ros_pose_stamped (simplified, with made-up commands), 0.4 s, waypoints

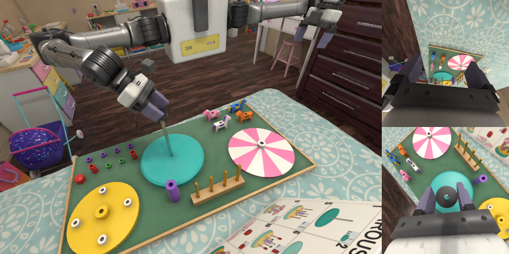R 519 -314 256, 33 58 -75, 87 -50 0, 47. L 419 321 290, 1 -24 -97, 100 4 0, 94. Base. Camera 926 -345 542, -70 20 -68, 36 93 -9
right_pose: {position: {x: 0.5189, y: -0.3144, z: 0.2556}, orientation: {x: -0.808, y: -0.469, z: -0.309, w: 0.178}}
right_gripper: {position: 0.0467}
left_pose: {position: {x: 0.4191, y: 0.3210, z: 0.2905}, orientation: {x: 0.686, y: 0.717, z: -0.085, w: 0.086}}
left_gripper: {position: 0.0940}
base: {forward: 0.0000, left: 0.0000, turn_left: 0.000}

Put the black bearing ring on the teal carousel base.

right_pose: {position: {x: 0.5196, y: -0.3127, z: 0.1148}, orientation: {x: -0.813, y: -0.461, z: -0.298, w: 0.195}}
right_gripper: {position: 0.0340}
